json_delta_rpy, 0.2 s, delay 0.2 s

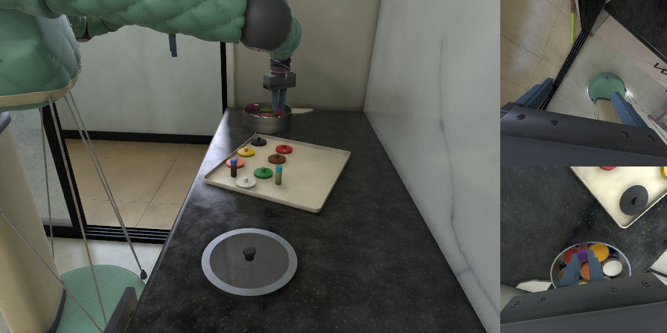R 796 109 91, 0 0 -100, -96 -29 0, 16. L 456 452 242, 0 0 -100, 0 -100 0, 110. Base. Camera 393 -1066 515, 22 85 -47, 97 -24 0

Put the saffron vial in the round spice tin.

{"right": {"position": {"x": 0.0, "y": 0.2, "z": -10.2}, "grip": 0.09}}
